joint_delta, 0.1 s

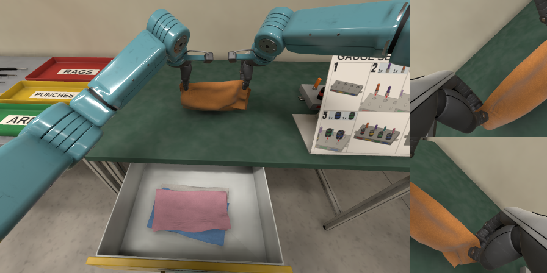R joints 118 21 -117 73 80 -52 60, 678 -131 985, 1 0 -100, 100 1 1, 1, tips 16 42 122, 20 57 125, 4 57 125. L joints 81 6 -50 67 28 -87 42, 676 62 984, 2 0 -100, -100 -1 -2, 0, tips 14 -41 123, 17 -56 124, 5 -55 124. Torso joints 259. Base. Head 0 49. Camera 165 0 1310, 66 0 -75, 0 -100 0

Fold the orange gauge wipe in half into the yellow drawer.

R537525510562502467522499t502521490i500484493m501492496 L507513513564512437512500t504478490i503518492m500506497 B500500500
